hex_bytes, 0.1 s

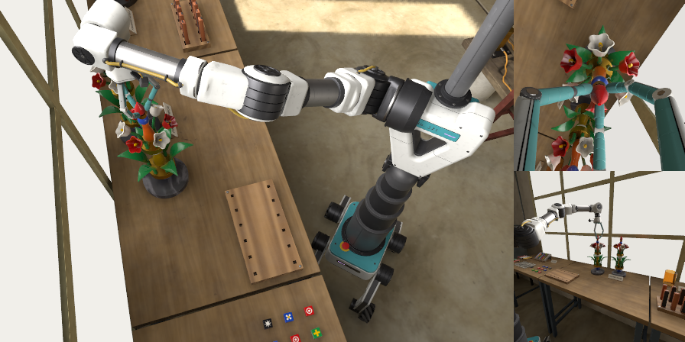R -312 890 694, -1 100 0, -96 -1 -28, 23, tips 0 -18 198, 16 8 199, -16 9 199. Base. Camera 1289, 1 87 49, 100 -1 0

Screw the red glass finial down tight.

800800800800808A96F4A800800800800800800800800800800800800
